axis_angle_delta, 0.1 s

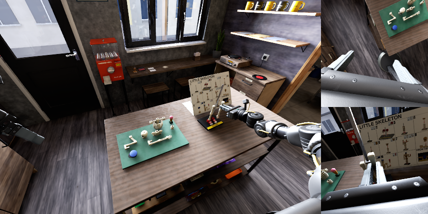R 675 -612 181, 95 21 -24, 22 -98 0, 11. L 457 297 442, 23 -13 -96, -50 -86 0, 110. Base. Camera 133 -24 731, 75 -20 -63, -26 -97 0

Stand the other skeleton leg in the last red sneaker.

right position: 2.1 -0.4 -1.1; rotation: 0.72 -0.55 -0.42 0.9; gripper: 0.0
left position: 0.0 0.1 0.0
base: 0.0 0.0 0.0
